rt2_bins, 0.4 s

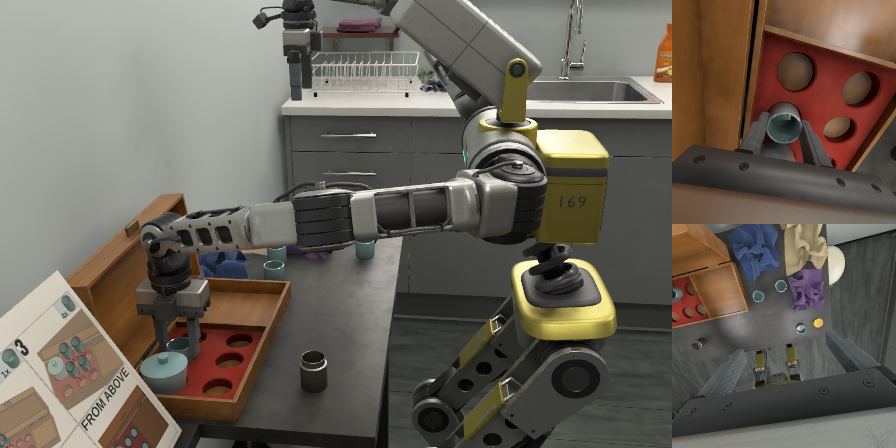R 438 -157 1181, 0 0 -100, 0 -100 0, 110. L 589 269 823, 0 0 -100, -100 0 0, 42. Base. Camera 178 1212 1452, 13 -91 -38, -99 -13 -3

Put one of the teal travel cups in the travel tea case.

0 128 128 128 128 128 128 0 128 128 129 128 128 128 132 128 128 128
